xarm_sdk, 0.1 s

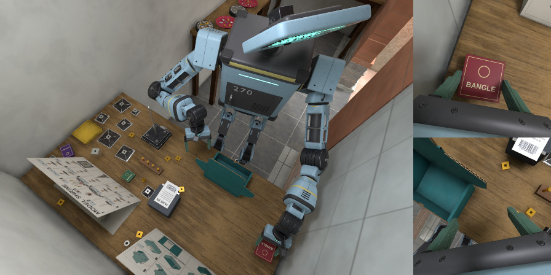R 362 -178 161, 29 16 -94, 49 -87 1, 99. L 680 267 52, 44 -9 -89, -17 -99 2, 79. Base. Camera 832 -32 1116, -49 -11 -86, -32 95 6
right.set_servo_cartesian([362.2, -178.1, 160.6, 179.7, -19.4, 29.6])
right.set_gripper_position(767)
left.set_servo_cartesian([679.8, 267.5, 52.4, 178.9, -26.7, -9.3])
left.set_gripper_position(614)
base.move(0.0, 0.0, 0.0)

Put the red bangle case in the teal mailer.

right.set_servo_cartesian([362.4, -178.1, 160.1, 179.7, -19.4, 29.6])
left.set_servo_cartesian([679.8, 267.5, 68.4, 178.9, -26.5, -9.2])
left.set_gripper_position(542)
